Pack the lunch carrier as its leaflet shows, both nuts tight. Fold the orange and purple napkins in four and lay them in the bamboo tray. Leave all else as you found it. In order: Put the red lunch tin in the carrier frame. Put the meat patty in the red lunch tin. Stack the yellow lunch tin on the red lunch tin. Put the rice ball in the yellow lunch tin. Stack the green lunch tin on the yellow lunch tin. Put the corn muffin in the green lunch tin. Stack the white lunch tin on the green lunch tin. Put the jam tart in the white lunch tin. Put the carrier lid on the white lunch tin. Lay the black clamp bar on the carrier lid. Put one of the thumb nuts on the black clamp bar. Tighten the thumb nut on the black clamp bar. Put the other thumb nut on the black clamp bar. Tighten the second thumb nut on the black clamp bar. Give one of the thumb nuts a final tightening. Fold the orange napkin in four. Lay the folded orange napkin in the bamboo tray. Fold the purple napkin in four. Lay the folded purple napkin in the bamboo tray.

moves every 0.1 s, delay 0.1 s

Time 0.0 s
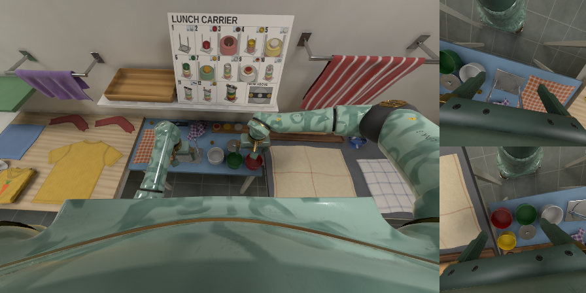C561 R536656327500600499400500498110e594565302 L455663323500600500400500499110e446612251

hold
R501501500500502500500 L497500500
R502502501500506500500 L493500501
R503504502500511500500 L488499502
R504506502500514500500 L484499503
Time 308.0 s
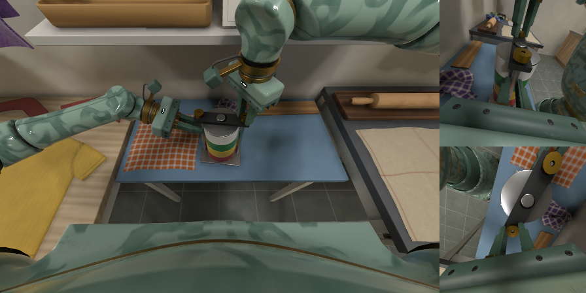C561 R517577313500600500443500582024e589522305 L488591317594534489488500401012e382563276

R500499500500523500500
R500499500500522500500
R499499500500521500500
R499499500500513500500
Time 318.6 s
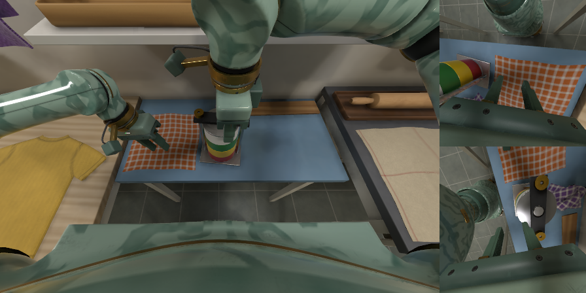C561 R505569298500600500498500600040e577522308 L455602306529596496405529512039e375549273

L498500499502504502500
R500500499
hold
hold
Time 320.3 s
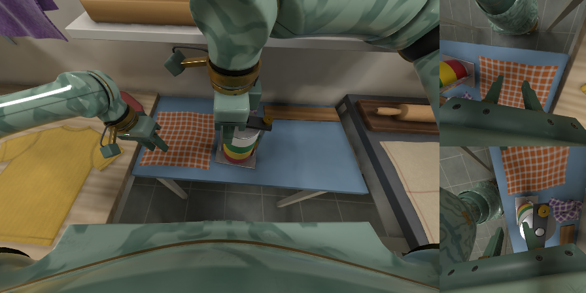C561 R505569297500600500503500600040e576522309 L454603306525597498405525520039e376549273

hold
B501500501
B501501503
B500502504
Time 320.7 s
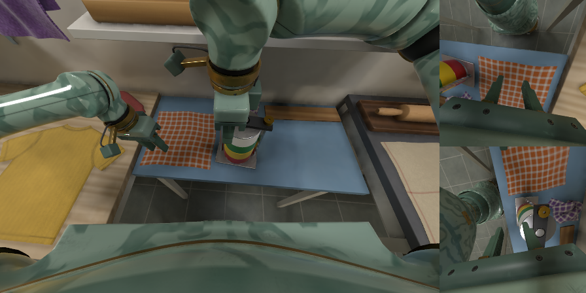C561 R505569297500600500503500600040e576522308 L454603306525597498405525520039e375549273

B500502504
B500502505
B500503505
B501503506
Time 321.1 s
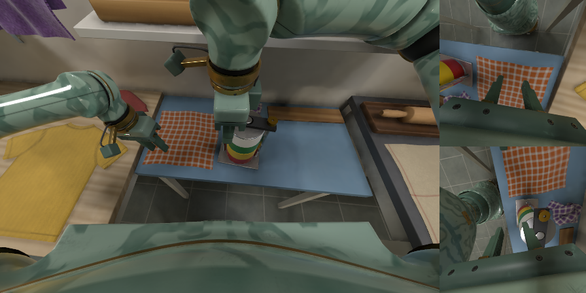C561 R505569297500600500503500600040e576522308 L454603306525597498405525520039e376549273

B501503507
B501504508
B500504508
B500504508
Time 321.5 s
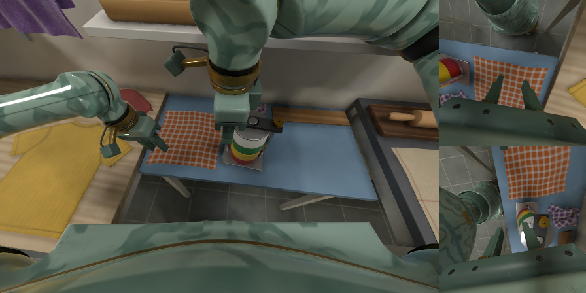C561 R505569297500600500503500600040e576522308 L454603306525597498405525520039e376549273

B501504508
B501504508
B501504508
B501504509
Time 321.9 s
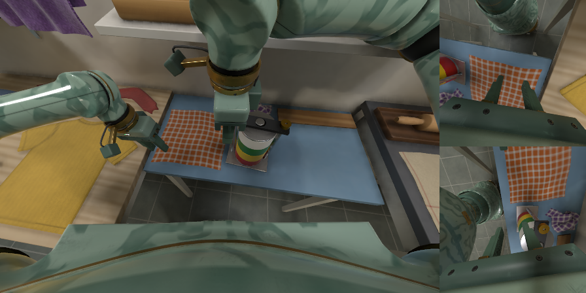C561 R505569297500600500503500600040e576522308 L454603305525597498405525520039e376549273

B500504509
B500503508
B501503507
B501503507
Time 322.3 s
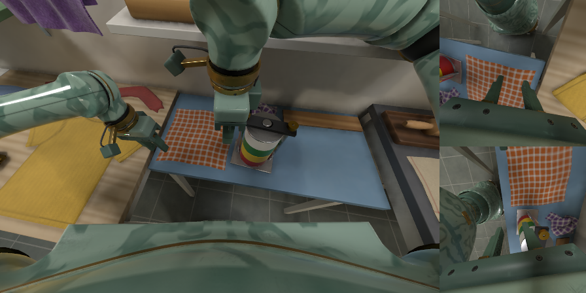C561 R505569297500600500503500600040e577522309 L454603306525597498405525520039e376549273

B501503507
B500503507
B500503506
B501503505
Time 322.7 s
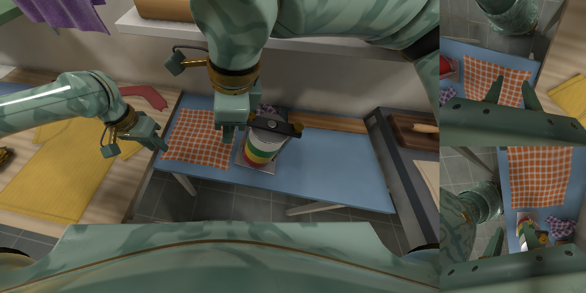C561 R505569298500600501503499600040e576522309 L454603306525597498405525520039e376549274

B501502504
B500501503
B500501503
hold
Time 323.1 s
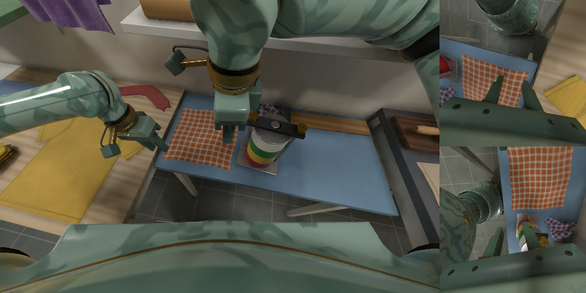C561 R505569298500600501503499600040e576522309 L454603306525597498405525520039e375549274

hold
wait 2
R500501502 L500501502
hold
Re500499499 Le501498499
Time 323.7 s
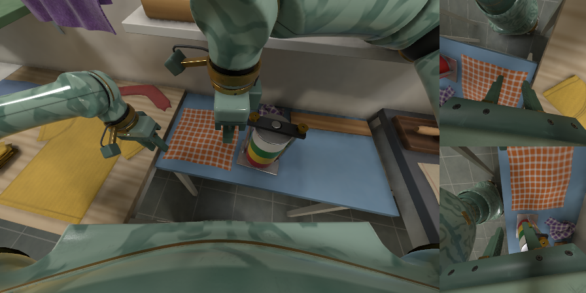C561 R505569298500600501503499600040e576522309 L454603306525597498405525520039e376550274

Re500497498 L500501501e501496498
R500501501e501495497 Le502494497
Re501495496 L500500499e502493496
R500500499e501494496 Le503492496
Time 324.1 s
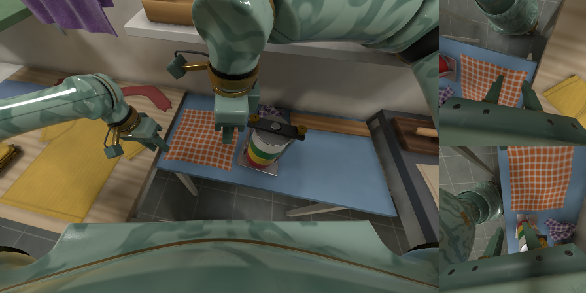C561 R505571298500600500502500600040e576523308 L454605306525597497405525520039e376550273

Re502494496 Le503492496
Re502493495 Le504491496
Re502492495 Le504489495
Re501491494 Le504489495
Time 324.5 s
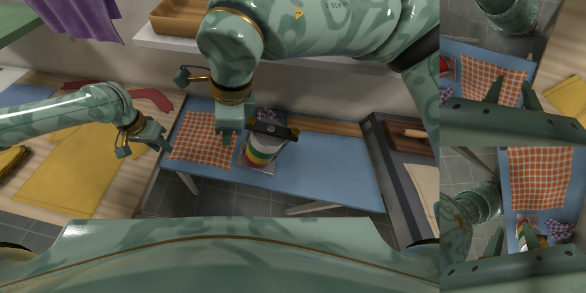C561 R505579302500600500503500600040e577528310 L454613310525597497405525520039e377554274

Re501491494 Le504489495
Re501492494 Le505489496
Re501492494 Le505489496
R500500500e501491494 Le505489496
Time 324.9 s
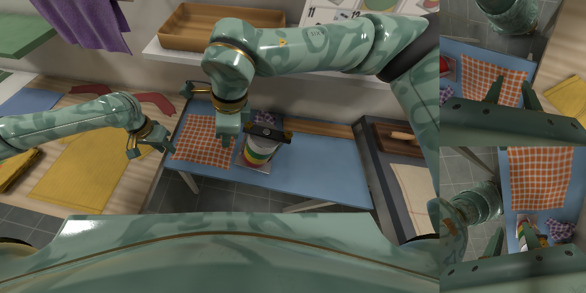C561 R505589305500600500503500600040e577533311 L454623313525597497405525520039e379558276

Re500490495 L501499500e505489496
Re500491495 Le505489496
Re500491495 Le505488496
Re500491495 Le505489497
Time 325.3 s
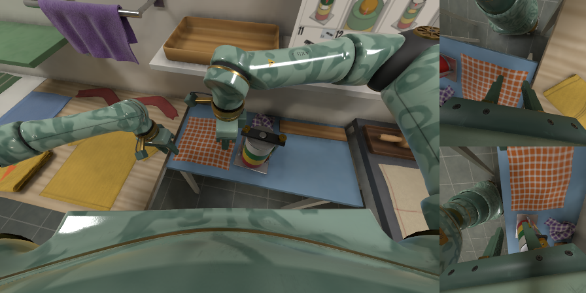C561 R505598308500600500503500600040e577538312 L454632316525597497405525520039e381563278

R501499499e500493496 L500499499e504491497
Re500494496 Le503492497
R500499500e500495497 Le503493498
R500499500e499496498 Le502494498
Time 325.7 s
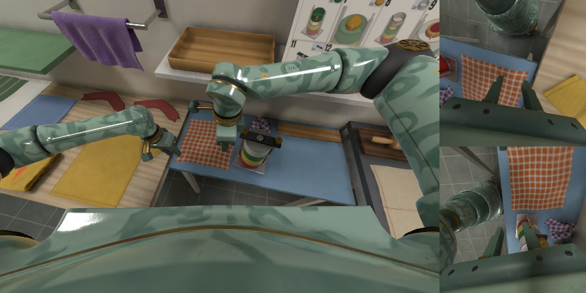C561 R505605310500600500502500600040e577542312 L454639318525597498405525520039e383565278

Re500497498
L500498500
hold
L500499500
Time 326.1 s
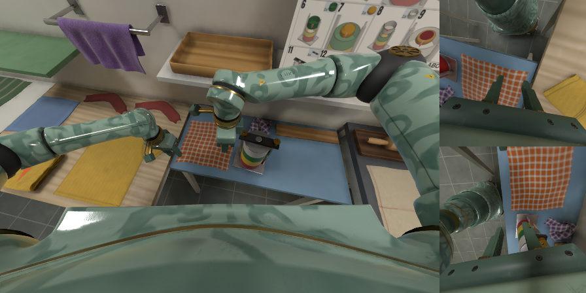C561 R505609311500600500502500600040e577545312 L454642319525597498405525520039e384567279

hold
hold
R500504498500501499503 L500500500500503500503
R500511497500503498500 L500501500501507501500
R499519497500504497500 L500502501502512502500
